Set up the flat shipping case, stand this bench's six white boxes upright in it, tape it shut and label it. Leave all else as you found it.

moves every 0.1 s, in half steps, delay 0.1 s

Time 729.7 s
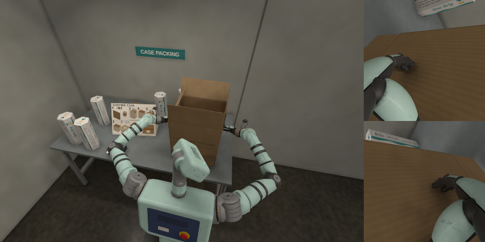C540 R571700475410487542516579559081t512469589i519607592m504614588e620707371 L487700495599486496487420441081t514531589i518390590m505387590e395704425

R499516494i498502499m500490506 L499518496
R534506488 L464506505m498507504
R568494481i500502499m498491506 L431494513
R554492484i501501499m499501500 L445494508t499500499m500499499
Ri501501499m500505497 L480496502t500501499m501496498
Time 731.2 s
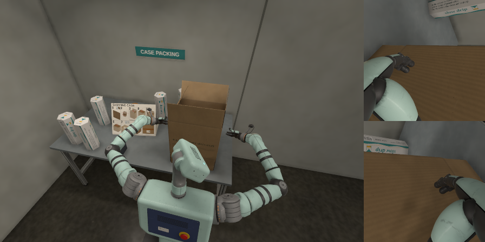C540 R579703467411485543514582556081t513469589i518610590m504611591e624708363 L477703497599485498486418445081t513531589i518390590m504389591e392705422

R499490496 L499490494
R499480496e495488505 L499480494e506488501
R499470496e491478504 L499470496502500500500e510480498
R499464494e488472502 L499462496e514474497
R499460494502500500500e486468503 L499460494e516470497
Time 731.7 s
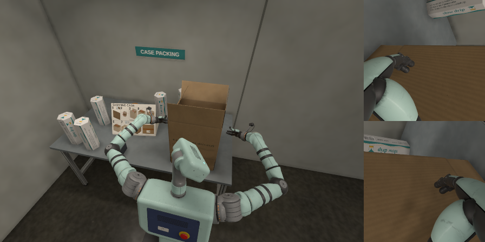C540 R579698467411485543514582556081t513469589i518610590m504611591e623703362 L477698497599485498486418444081t513531589i518390590m504389591e392701421

R499454496e484460503 L499454496e516462497
R500448498e485456505 L498448498e518458497
R500442498e485454507 L500444498e518456499
R500450498e487456505 L500450498e516458497
R500458498e487460505 L500456498e516462497
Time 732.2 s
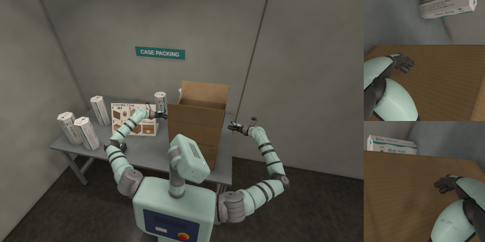C540 R579684467411485543514581557081t513469589i518610590m504611591e619690362 L477684496599485498486418444081t513531589i518390590m504389591e396689420

R500458498e487462505 L500458498e516462497
R500456498e487462505 L500458498e516462497
R498460498e487462505 L500460498e514464497
R500462498e489464504 L500462498e514466497
R500462498e489466504 L500462498e514466497
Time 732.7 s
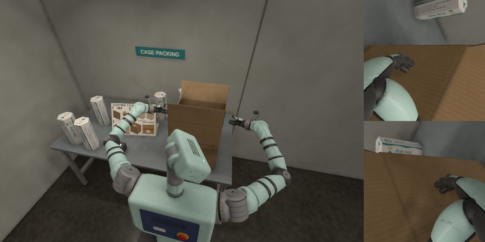C540 R579673467411485543514581557081t513469589i518610590m504611591e617680362 L477673496599485498486418444081t513531589i518390590m504389591e398678418

R500462498e487464505 L500460498e514464497
R500460498e487462505 L500460498e514462497
R497462496e487462505 L499462496e514464497
R499458496e487460505 L499460496e514462497
R500454498e487458506 L500454498e516458499
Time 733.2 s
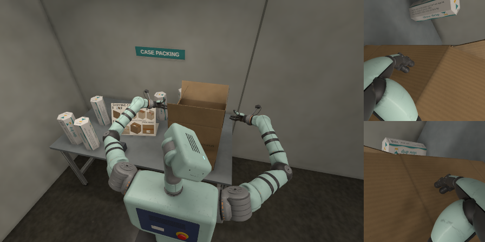C540 R579663467411485543514581557081t513469589i518610590m504611591e614669362 L477663496599485498486418444081t513531589i518390590m504389591e401668417

R498456498e487458506 L500454498e516458499
R500456500e489458506 L500456498e514458499
R500458498e489460506 L500460498e514460499
R500458498498500500500e489460504 L500458498e514460499
R500456498e489458506 L500456498e514458499
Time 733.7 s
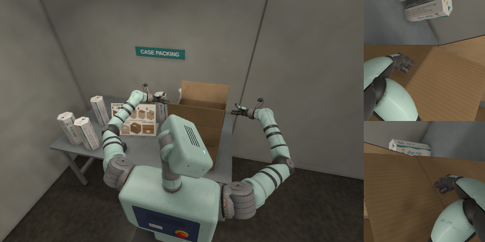C540 R579652467411485543514581557081t513469589i518610590m504611591e611657362 L477652497599485498486418444081t513531589i518390590m504389591e404656416

R500456498e491458504 L500456498e514458499
R498456498e491460504 L500456498e514460499
R498458498e491462504 L502458498e512460500
R500460498e493462503 L500460498e512462500
R500462498e493462503 L500462498e510464500
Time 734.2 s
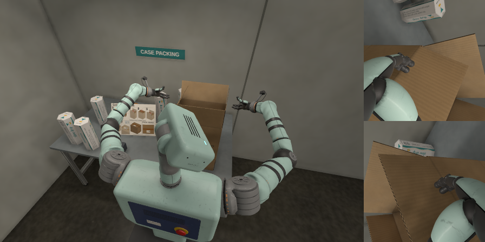C540 R579640467411485543514582556081t513469589i518610590m504611591e610646362 L477640497599485498486418444081t513531589i518390590m504389591e406645416

R500462498e493466505 L499462496e510464500
R500464498e493468505 L499464496498500500500e510466500
R499468496e493470503 L500470498e510470500
R499478496e494478503 L500478498e510478500
R500484498e495488505 L499484496e510488500
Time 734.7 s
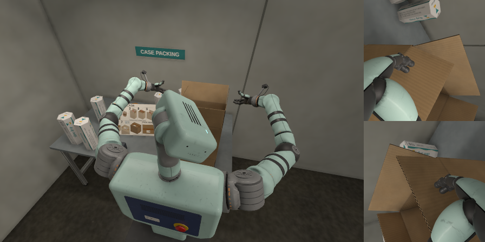C540 R579631467411485543514582556081t513469589i518610590m504611591e609637362 L477631497599485498486418445081t513531589i518390590m504389591e407636415

hold
L500496498
hold
R497494496
hold
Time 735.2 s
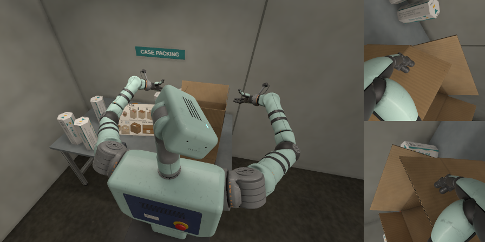C540 R579631468411485543514582556081t513469589i518610590m504611591e608637363 L477631497599485498486418445081t513531589i518390590m504389591e408636415

R499494494502500498500 L499492494504500499500
R497492493512494490500 L501488486516506501500
R492490491523488481500 L506484477527512505500
R492490491527486479500 L507482474533514504500
R492490491527486479500 L505480475533514504500
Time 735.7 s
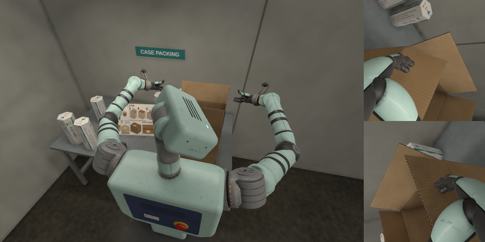C540 R578630466407490536518573566081t513469589i518610590m504611591e608639363 L478629494599488490484426434081t513531589i518390590m504389591e406638414

R492490491527486479500 L505480475533514504500
R492490489527486479500 L507480474533516504500
R492490489527486479500 L507482474533516504500
R492490489526486477500 L507482474533514504500
R492490489526486477500 L507480472531514504500
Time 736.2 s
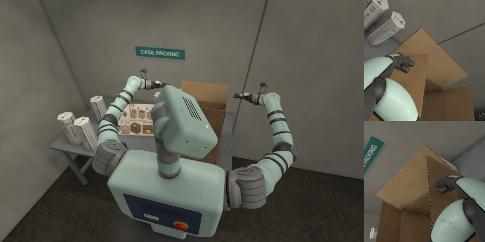C540 R576629464402503522520550584081t513469589i518610590m504611591e606641364 L480625487597498474477450417081t513531589i518390590m504389591e406641413

R490490490527486479500 L507480472531516504500
R490488490527486479500 L507480474533516502500
R492490489527486479500 L507480474533514502500
R492490489527486479500 L505482473533514504500
R490490490527486479500 L507482472533514504500
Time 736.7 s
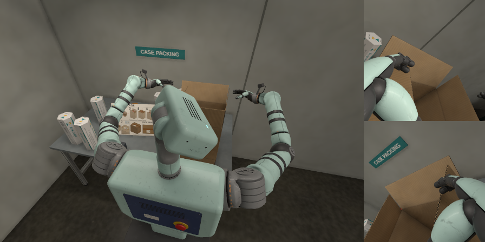C540 R574628462403520512516522596081t513469589i518610590m504611591e605642365 L482621480592512463466477409081t513531589i518390590m504389591e406643413

R490488490527486479500 L507480474533514504500
R490488490527488479500 L507480472533516504500
R490490490527488479500 L507480472531516504500
R490490488526486477500 L507480472531514504500
R490488488526486477500 L507480472533514504500
